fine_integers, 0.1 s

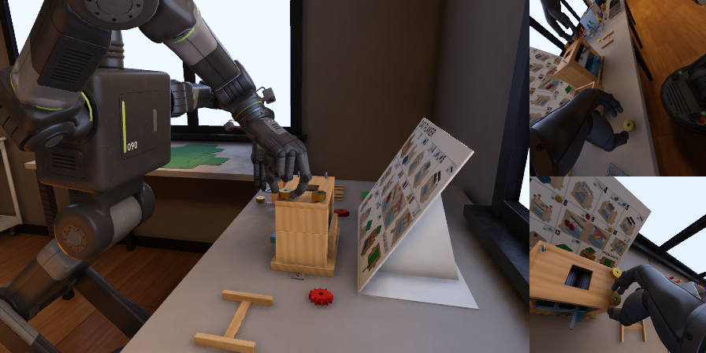R 444 -72 168, 0 0 -100, 95 -31 0, 30, tips 15 24 124, 24 69 126, 6 69 125, -10 41 61, -22 40 55. L 292 278 59, 0 0 -100, -34 94 0, 37, tips 15 -21 124, 24 -73 125, 7 -73 125, -10 -40 66, -22 -39 59. Base. Camera 573 -701 377, -25 93 -28, 97 25 -2
44434,-7216,16761,-25385,-18499,-83,2990,1454,2419,12445,2426,6875,12569,635,6944,12513,-987,4105,6060,-2187,4000,5528,29243,27826,5927,5499,-30926,21,3664,1472,-2116,12404,2410,-7269,12544,653,-7290,12547,-967,-3981,6627,-2153,-3913,5934,0,0,0

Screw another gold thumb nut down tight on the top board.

44399,-7345,16686,-20044,-24171,-68,2965,1445,2442,12445,2427,6860,12570,631,7028,12507,-986,3905,6460,-2087,3900,5928,29234,27813,5905,5497,-30912,10,3644,1483,-2092,12406,2407,-7274,12541,650,-7295,12544,-968,-3984,6640,-2137,-3921,5931,-7,4,0
